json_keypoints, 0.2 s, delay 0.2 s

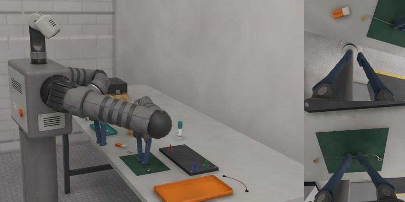R 410 -202 868, 0 0 -100, -1 -100 0, 18. L 279 -42 926, 9 0 -100, -2 -100 0, 20. Camera -436 -1608 1585, 51 82 -26, 85 -53 3
{"right": {"points": [409.4, -202.0, 987.6, 410.0, -183.3, 867.6, 409.5, -221.1, 867.6]}, "left": {"points": [268.8, -41.8, 1045.4, 279.1, -61.4, 925.8, 279.7, -21.7, 926.0]}}

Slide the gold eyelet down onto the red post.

{"right": {"points": [381.9, -176.7, 985.7, 375.2, -159.1, 865.7, 388.4, -194.7, 865.7]}, "left": {"points": [268.5, -39.9, 1045.5, 278.8, -59.5, 925.9, 279.5, -19.7, 926.0]}}
